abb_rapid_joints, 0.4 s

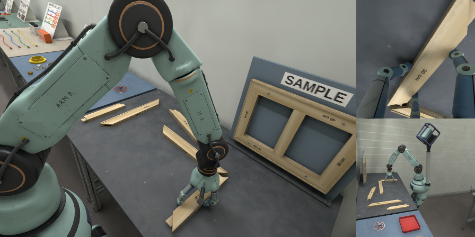R joints 30 33 114 6 25 -125, 363 -242 19, 0 -4 -100, 0 100 -4, 102, tips 0 -18 148, 69 39 147, -70 39 147. Torso joints 259. Base. Camera -4 -428 629, 61 55 -57, 71 -70 8
MoveAbsJ [30.5,32.6,114.0,5.7,24.7,-125.2], vmax, fine, tool0;
g_MoveTo 102.3;
Set_thumb [0.0,-17.7,147.7];
Set_index [69.4,39.0,146.5];
Set_middle [-70.0,39.0,146.7];
Set_torso [258.9];
Set_base [0.0,0.0,0.0];

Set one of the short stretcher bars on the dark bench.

MoveAbsJ [28.2,32.6,113.8,5.1,24.8,-122.4], vmax, fine, tool0;
g_MoveTo 87.7;
Set_thumb [0.0,-9.3,144.2];
Set_index [66.8,33.2,148.2];
Set_middle [-67.8,33.3,148.1];
